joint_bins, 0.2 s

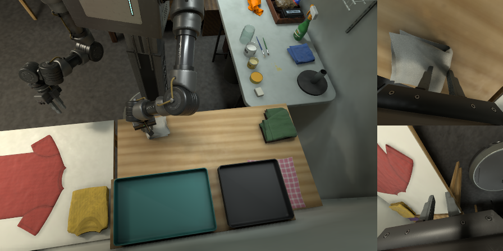R joints -4 -7 16 120 58 -107 -162, 376 -315 911, 34 25 -91, -94 4 -34, 26. L joints 65 10 -122 91 -56 -24 17, 374 114 814, -2 3 -100, 44 -90 -4, 35. Torso joints 914. Base. Camera 744 345 1831, -39 -1 -92, -15 99 5

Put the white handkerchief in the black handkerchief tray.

128 128 128 128 128 128 128 61 128 129 128 129 128 127 128 60 128 128 128 128
